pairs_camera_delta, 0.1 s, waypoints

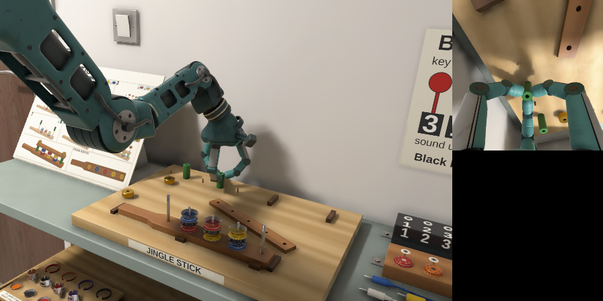R -14 67 923, -5 94 33, -98 1 -19, 14, tips 0 -16 137, 13 7 137, -13 7 137. Base. Camera 414, 5 -94 -33

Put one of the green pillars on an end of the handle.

position x=+0 y=+0 z=+0 rotation rx=-0.3 ry=+0.8 rz=+0.0 grip=-14 thumb thumb_x=+0 thumb_y=+6 thumb_z=-5 index index_x=-10 index_y=-6 index_z=-8 middle middle_x=+10 middle_y=-6 middle_z=-8 | base forward=+0 left=+0 turn_left=+0.0
